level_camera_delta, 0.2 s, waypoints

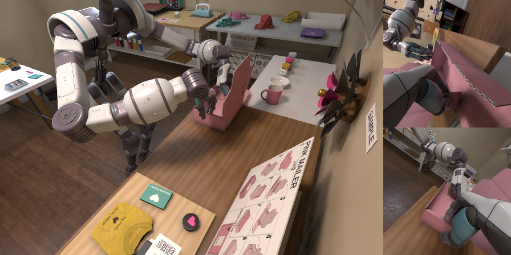R 34 598 766, 2 100 0, 51 -1 86, 30, tips 22 33 153, 30 83 155, 6 83 154. L 195 645 966, 58 74 -35, 51 0 86, 0, tips 22 -47 152, 30 -65 154, 6 -64 154. Base. Camera 698, -4 67 74, 100 6 0

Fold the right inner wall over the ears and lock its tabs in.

R498521495499500501501t500500500i500500500m500500500 L500504499501500501500t506479492i499514493m500503499 B500500500
